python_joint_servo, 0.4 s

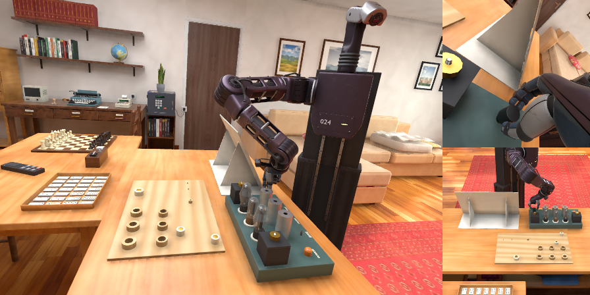R joints 91 35 -131 121 100 -75 -129, 281 -176 882, 1 1 -100, -88 -47 -1, 26, tips 13 20 104, 20 58 105, 5 59 106, -8 34 55, -18 33 48. Torso joints 725. Base. Camera 1074 27 1259, -85 -44 -28, -48 88 8
arm.servo_j([1.581, 0.604, -2.295, 2.111, 1.743, -1.314, -2.249])
arm.gripper.move(0.026)
arm.move_thumb(0.013, 0.020, 0.104)
arm.move_index(0.020, 0.058, 0.105)
arm.move_middle(0.005, 0.059, 0.106)
arm.move_ring(-0.008, 0.034, 0.055)
arm.move_little(-0.018, 0.033, 0.048)
torso.move(0.725)
base.move(0.000, 0.000, 0.000)

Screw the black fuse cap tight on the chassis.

arm.servo_j([1.580, 0.506, -2.325, 2.180, 1.594, -1.412, -2.398])
arm.gripper.move(0.006)
arm.move_thumb(0.013, 0.021, 0.105)
arm.move_index(0.020, 0.055, 0.105)
arm.move_middle(0.005, 0.049, 0.106)
arm.move_ring(-0.008, 0.034, 0.054)
arm.move_little(-0.017, 0.033, 0.050)
